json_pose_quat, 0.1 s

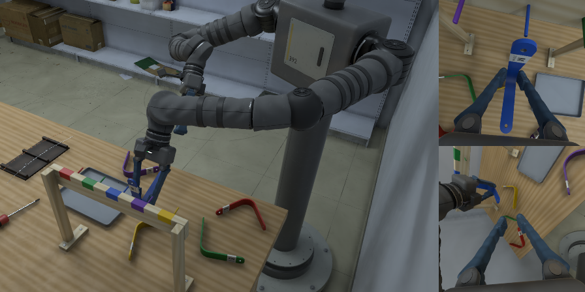R 548 -61 227, 55 46 -69, -23 -72 -66, 24. L 749 68 150, 42 20 -88, 44 -90 1, 24. Camera 1024 714 872, -50 -61 -61, -80 60 4
{"right": {"position": [0.548, -0.061, 0.227], "rotation": [0.310, -0.897, 0.208, -0.237], "gripper": 0.024}, "left": {"position": [0.749, 0.068, 0.150], "rotation": [0.050, -0.945, -0.219, -0.235], "gripper": 0.024}}

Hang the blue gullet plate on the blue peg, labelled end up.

{"left": {"position": [0.751, 0.069, 0.150], "rotation": [0.054, -0.946, -0.218, -0.234], "gripper": 0.000}}
